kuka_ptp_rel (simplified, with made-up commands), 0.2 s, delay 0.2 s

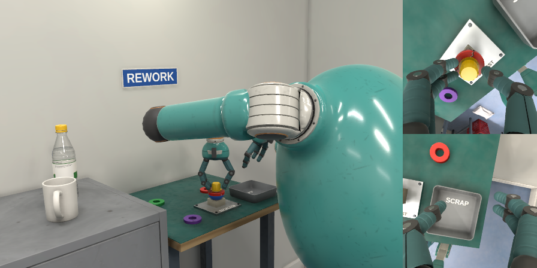R joints 54 56 -35 126 -128 98 -40, 470 -200 923, 43 2 -90, 23 -97 8, 76, tips 0 -47 145, 12 46 147, -12 46 147. L joints 90 31 -72 91 -98 88 -65, 456 -4 879, 0 -1 -100, -79 -61 1, 36, tips 0 27 145, 12 -26 147, -12 -26 147. Torso joints 464. Base. Camera -424 854 1264, 73 -66 -17, -67 -74 -3

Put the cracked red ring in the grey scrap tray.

L: PTP_REL {A1 0.59, A2 0.49, A3 -1.02, A4 0.52, A5 0.29, A6 -0.97, A7 -22.82}
L: GRIP(36.2)
